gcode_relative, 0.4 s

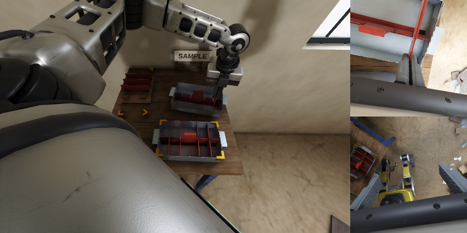R 338 -208 459, 0 0 -100, 0 -100 0, 110. L 486 182 95, 0 0 -100, 50 -87 0, 3. Base. Head 42 54. Camera 94 49 464, 44 40 -81, 67 -74 0

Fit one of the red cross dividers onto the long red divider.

T2 G91 G1 X1.2 Y-0.5 Z-19.3 A0.0 B0.0 C0.0 S0.0
